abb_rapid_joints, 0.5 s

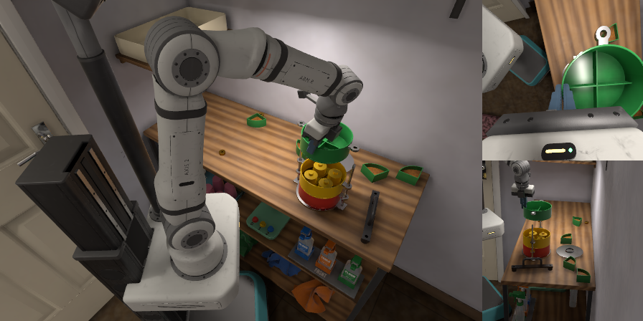R joints -26 6 114 13 65 -116, 401 214 268, -16 15 -98, 70 72 0, 3. Torso joints 433. Base. Camera 236 -379 810, -5 72 -70, 100 0 -7
MoveAbsJ [-25.6,5.7,114.2,13.0,65.2,-116.0], vmax, fine, tool0;
g_MoveTo 3.2;
Set_torso [433.1];
Set_base [0.0,0.0,0.0];

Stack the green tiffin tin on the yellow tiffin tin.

MoveAbsJ [-24.0,7.6,116.3,13.3,61.2,-119.2], vmax, fine, tool0;
g_MoveTo 0.0;
Set_base [0.2,0.0,0.0];
